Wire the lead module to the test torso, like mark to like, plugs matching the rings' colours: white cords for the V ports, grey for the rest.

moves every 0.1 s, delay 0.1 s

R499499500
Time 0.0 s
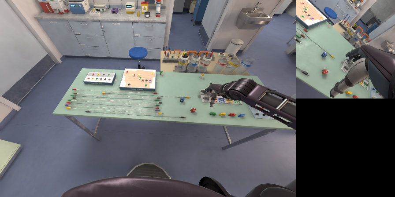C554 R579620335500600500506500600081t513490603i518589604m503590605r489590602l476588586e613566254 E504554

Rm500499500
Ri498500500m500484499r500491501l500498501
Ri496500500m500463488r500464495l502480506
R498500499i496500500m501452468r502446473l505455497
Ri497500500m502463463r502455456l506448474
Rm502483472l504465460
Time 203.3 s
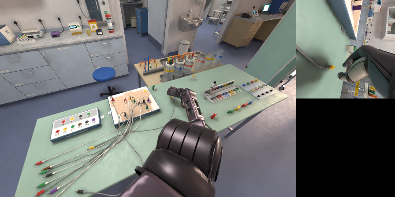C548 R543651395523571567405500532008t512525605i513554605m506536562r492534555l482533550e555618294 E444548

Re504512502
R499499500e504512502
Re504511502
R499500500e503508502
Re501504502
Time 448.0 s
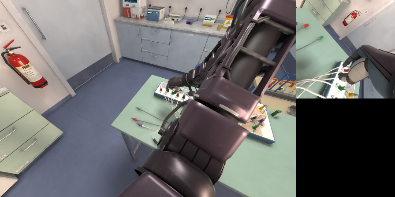C548 R529612359497598522408489538009t512524604i513555605m505537562r492534555l482533550e557512313 E444548

R468503479512467499500
R470505478512468500500
R470507477512467501500
R471509478512468502500
R472511477512468503500
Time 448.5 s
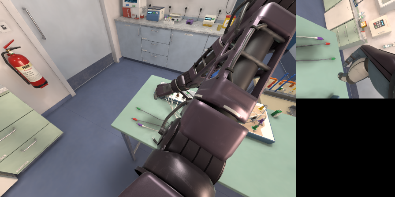C548 R512614348480591537404489475009t512524604i513555605m505537562r492534555l482533550e558516316 E444548

R475514476511468503500e494518516
R477518476511467504500e493522518
R480521477511469506500e495527518
R483523477510471507500
R485522478509474506500
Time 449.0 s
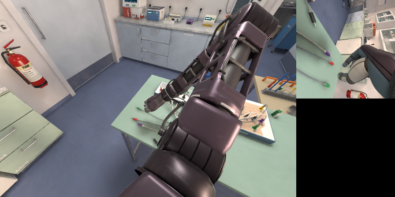C548 R497623334448578534441495420009t512524604i513555605m505537562r492534555l482533550e556530326 E444548

R486521480507479505500
R488519483505485504500
R490516486503491502500
R494509491501496501500
hold
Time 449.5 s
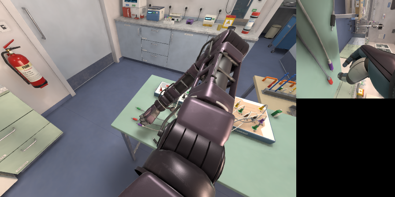C548 R491633325433571523467501405009t512524604i513555605m505537562r492534555l482533550e556541330 E444548

R499500499
hold
hold
R496507500500503500500
R491518502500506500500
R491521502500506500500
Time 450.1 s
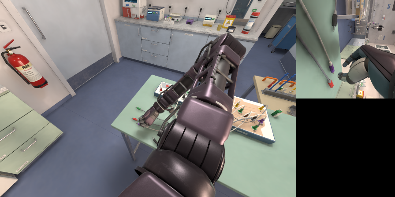C548 R490635325433571524467500406009t512524604i513555605m505537562r492534555l482533550e556544331 E444548

R496518501500504500500
R499511499
R499504499501501499500
hold
Rt501503499i501496499m500500499
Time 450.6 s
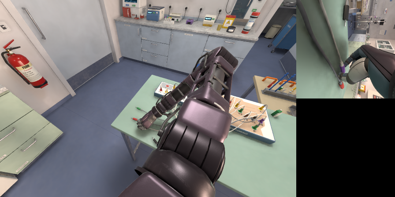C548 R488642325435570528461500408008t512525604i513554605m505537562r492534555l482533550e556552331 E444548

R500501500500500500500t501508498i501492498m500500497r500500498l500500498
Rt502510498i502489497
Rt501507498m500500497r500500497l501500498
Rt500505499m500500497l501500498
R500496500t500506499r500500498
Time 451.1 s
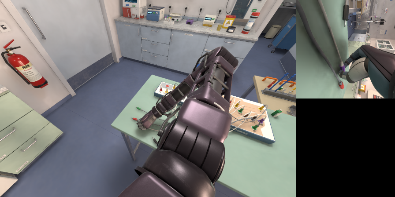C548 R488642325435570528461500408001t513530603i513550604m505537559r492534553l482533548e557552331 E444548

R500491500m500500497r500500498l500500498
R499483500t500505499i500495499r500500498l500500498
R499476499t501502499i500499500m500500497r500500498
R499481499m500500499r500501498l500501499
Rr500501499
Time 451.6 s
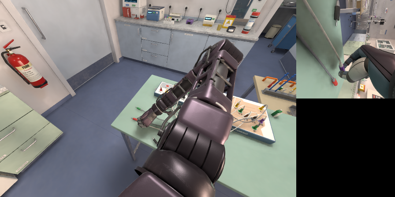C548 R488636325435571528461501408002t513529604i513550605m505537556r492534550l482533545e556545330 E444548

R499499499t500503499i500497499m500500501
Rr500501501l500500501
Rm500500501
Rm500500501
R500497501499501500500t500506499i501494499
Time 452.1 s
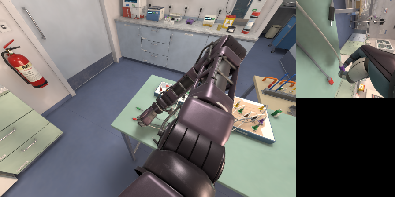C548 R488634325435571528461501408002t513529603i513550605m505537556r492535550l482534545e556544330 E444548

R504491506498503499500t500508498i501492498m500500499r499500499l500500499
R508486512497505498500m500501498r499500498l500500498
R511480517493510497500t501509497i502491497m500500498
R513477520490515497500m500501498r500501498l500501498
R515476522486519496500
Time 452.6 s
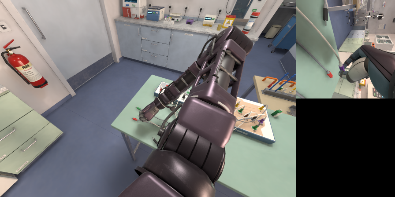C548 R491628330439574529453496412001t513530604i513550605m505537555r491535549l482534544e556537328 E444548

R517476523483523495500i501491497
R519478523481526495500m500500499r500500499
R521481523480528496500t501510497i501490496
R524485522480527498500
R527488523480528499500t501508497i501491497
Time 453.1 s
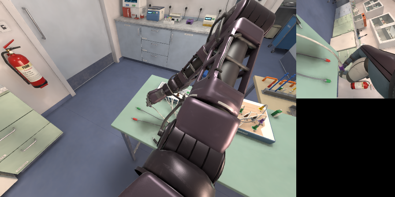C548 R502617343458587525420478445001t513530604i514549605m505538553r491536547l482535543e554523324 E444548

R528491522480527499500t501510497i501490497
R530492521479527500500t502511496
R531494521479528502500t501509497i501491497
R532497520480528503500t502510497i502490496e498505505
R533498518480527503500t501512496i502488495
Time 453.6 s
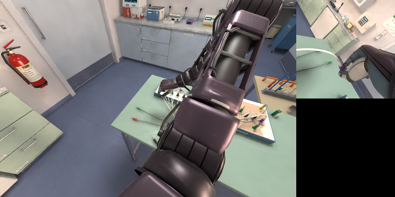C548 R518612354467594508406467503001t513530604i513549605m505538553r491536547l482535543e553520323 E444548

R533498517480527504500t502514495i503486494
R533498515480527506500t502517493i503484493
R536498514480527507500t502519492i503482492
R537498511480527507500t502520491i502481491e511513500
R537499508481527508500e518512494
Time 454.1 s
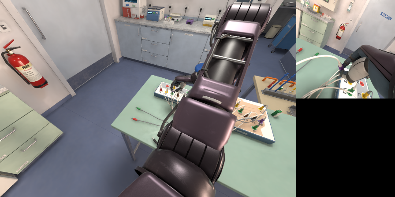C548 R537611363458590491425471560000t513530603i515549605m505538553r491536547l482535543e553524325 E444548

R538500506482527509500t504519492e520513493
R538501503482527510500t507518493i500480491e520514492
R537503501484525510500e521515490
R535507500486522510500e520518491
R529513500489518508500t507520492i503481492e516522496
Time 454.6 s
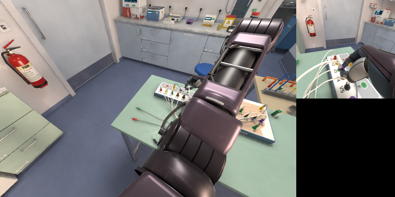C548 R557611366437577488468488594000t511531603i514548605m505538553r491536547l482535543e563531321 E444548

R520519500492513506500e511524499
R510522500495508503500
R502520500498504501500t502519492i502480490
R499516500499502500500t501514494i500483492
R498510500t501508497i499489496r500501499
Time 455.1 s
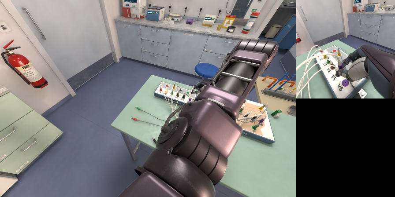C548 R567620367427568493490499599000t515532604i516549606m505538553r491536547l482535543e568542320 E444548

R498505499t500507497i501492497
hold
hold
hold
hold
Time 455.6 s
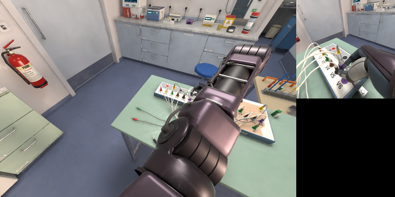C548 R567623367427568493491500600001t515530603i513549605m505538553r492537546l482535543e568545321 E444548

R499504499
R500508499501500500500
R500509500
R500509500501500500500
R499509499
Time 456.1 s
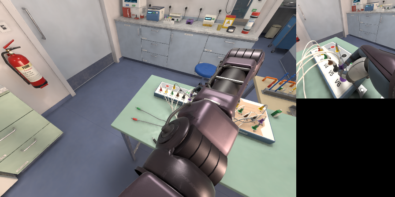C548 R568626367427568494490499600001t515530603i513549605m505538553r492537546l482535543e568548322 E444548

R499508500
R498507500
R498505499
R499503499t499508498
R499502499
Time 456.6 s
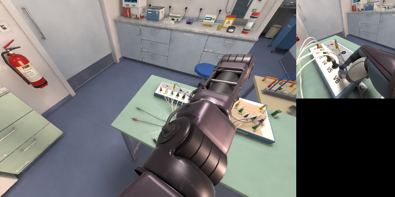C548 R568630367427568494490498600001t515530603i513549605m505538553r492537546l482535543e566553324 E444548

hold
R498501499
hold
R498500500
Rt500511496i502489496
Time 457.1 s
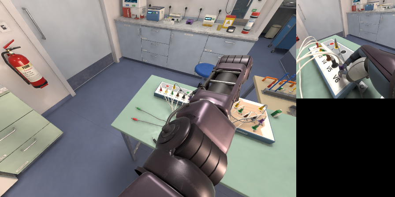C548 R568631367427568494491498600001t514530604i513549605m505538553r492537546l482535543e566554325 E444548

Rt500513495i502487495
Rt501515494i503485494
R498501499t500511496i502488496
R498504499t499507497i501492497
R498506499t499508498i501491497
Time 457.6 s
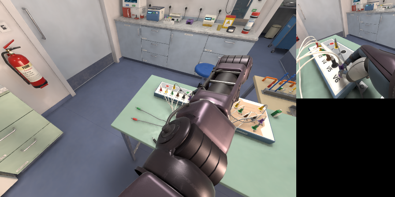C548 R568631367427568494491498600000t514531604i514549605m505538553r492537546l482535543e566554325 E444548

R498505500t500510497i502489496
R498504500t500513495i502487495
R498503500500500500500t500515494i502485494
Rt500517493i503483493
Rt500519492i504481491
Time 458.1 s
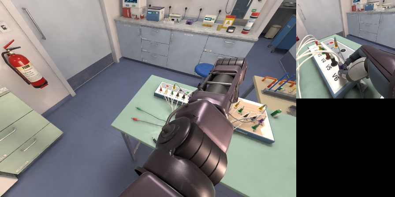C548 R568633367427568494491498600000t515531603i513549605m505538553r492537546l482535543e565556326 E444548

Ri502480491
hold
hold
hold
hold
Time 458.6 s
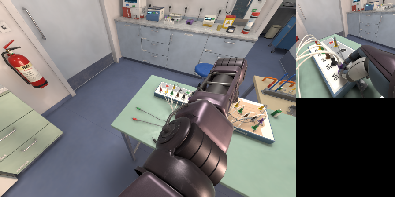C548 R568633367427568494491498600000t514531603i516549605m505538553r492537546l482535543e565557326 E444548

Rt501522490i502478489
Rt501517493i501482492
Rt500506498i500494498
Rt500499500i501501500
Rt500497500i502503500
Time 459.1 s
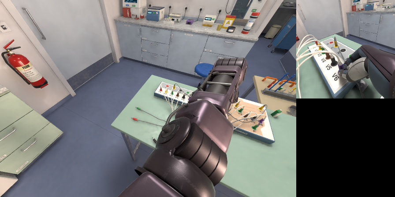C548 R568633367427568494491498600000t515531604i514549605m505538553r492537546l482535543e565557326 E444548

hold
hold
R498498499500500499500i501501500
R498492499501501492500
R496486498501501485500
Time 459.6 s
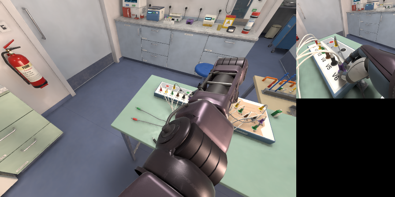C548 R568633366428569494491499600004t514528604i516552605m505538553r492537546l482535543e565556325 E444548

R495482498502500482500
R495482499502499482500m500500501r500500501l500500501
R496483499501499482500
R496484500501500481500t498502501i497499501m500499510r500497509l501498507
R496487500501500482500
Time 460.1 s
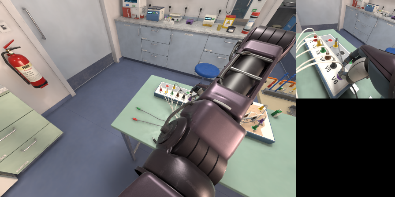C548 R567625366455589497490498600005t514528604i516552605m505538554r492536548l481535544e569534317 E444548

R496490499501500482500i498497500e495478492
R496495500502500482500t500504500i500494499e498484491
R496498500501500483500t500505500i500493500e504491489
R497500499500500490500t500505500i500495500e505497492
R499501498500500496500t500505500i501495500
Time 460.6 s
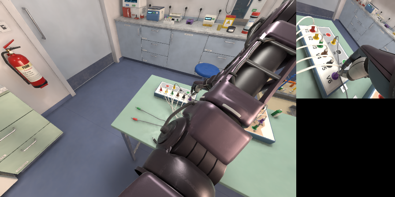C548 R566622367485599499490500600000t513532605i513547606m505537563r492534555l482533550e568522311 E444548

R499504499t500506500i501492498
R499508499
R499511499t500508497i501490497m500500499
R499513500t502519492i504480492m500500497r500500498l500500498
R499514500t504528486i506472485
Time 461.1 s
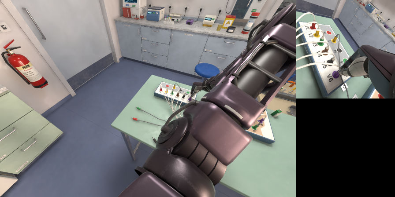C548 R567624367486599500490499599000t512532606i514543605m505537562r492534555l482533550e570524311 E444548

R500514500t504532484i506473484m500500497r500500497
R500513500t504533485i506473484m500500497l501500498
Rr500500498
Rm500500497r500500498l501501498
Rt504533484r500500498l500500498
R500512500m500500497r500500498
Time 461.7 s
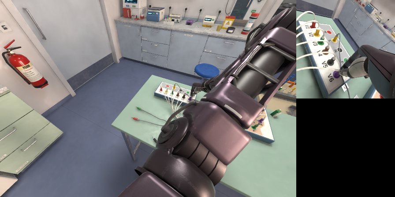C548 R567625368486599500490498600000t513532606i514541605m505537557r492533551l483534546e571526313 E444548

R500507500r500500498l500500498
R500502500t504533485i506473484m500500498
R500502500t503524490i504481490m500500501r500501500l501500500
Rt501507496i501498498m500500505r500500502l500500501
Rt500495498i499511500m500500508r500501504l500499505
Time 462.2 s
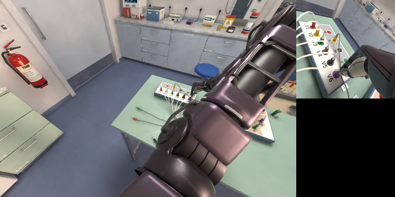C548 R567624367486599499490499600000t512532606i514542605m505537555r492534550l482533545e570524311 E444548

Rt500493499i498513500m500499506
Rt500493499i498514500m500500504r500500503
Ri498512501
Rt500498500i499503501r500500502l500500501
R498498498i500499501
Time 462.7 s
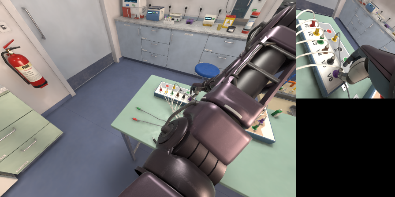C548 R566625366486599499490500599010t512524604i513556605m505536562r492534554l482533549e570525311 E444548

R501492499t500501500i500497500
R504485500t500501500
R502479500
R497477500500498500500i500499500
R487476500501494499500
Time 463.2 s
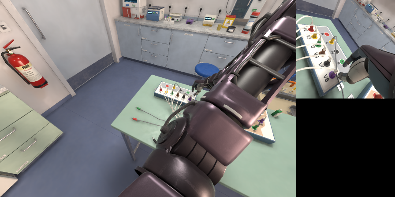C548 R568618366486599499490500599008t512525604i513554605m505537563r492534555l482533550e568520310 E444548

R475478500502490497500
R465485501504484496500
R460493501505478495500
R459498501506473495500
R458500500507469494500
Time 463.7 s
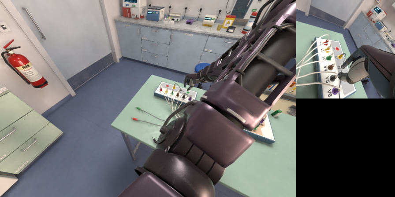C548 R553610367493600502462495592008t512525604i513554605m505537563r492534555l482533550e565514307 E444548

R457501497509467494500
R458501494510467495500
R459501491510467495500
R460501489510467496500
R461501488510468497500
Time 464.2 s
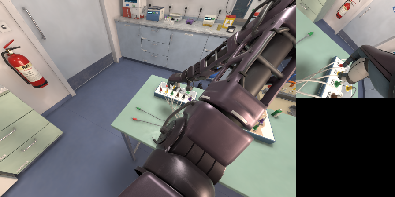C548 R531611365498598517415489552008t512525604i513554605m505537563r492534555l482533550e565516310 E444548

R462502486511468498500
R462502484512467498500
R463502483512468499500
R464504482511468500500
R465506481512468501500
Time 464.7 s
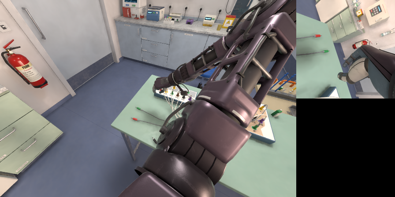C548 R510612358486593534401488491008t512525604i513554605m505537563r492534555l482533550e563520314 E444548

R466508481512468502500
R468510480512468503500
R471515479512468504500
R474519478511469505500
R477522478510470506500
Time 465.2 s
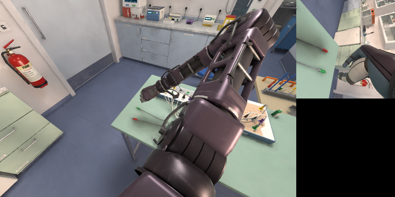C548 R493618347459583538425493434008t512525604i513554605m505537563r492534555l482533550e560528322 E444548

R480525478510471506500
R483525480509476506500
R486524481506481505500
R488520483504487503500
R490515487503493502500
